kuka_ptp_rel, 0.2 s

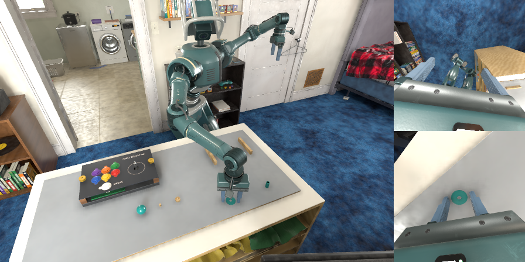R joints 72 62 -76 50 -95 83 50, 497 -576 880, 1 0 -100, -89 -46 0, 48. L joints 128 69 -97 106 112 -113 71, 370 347 1168, 0 0 -100, 50 -86 0, 110. Torso joints 396. Base. Camera 662 -1070 1573, -43 69 -58, 85 52 -2

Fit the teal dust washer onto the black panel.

R: GRIP(7.7)
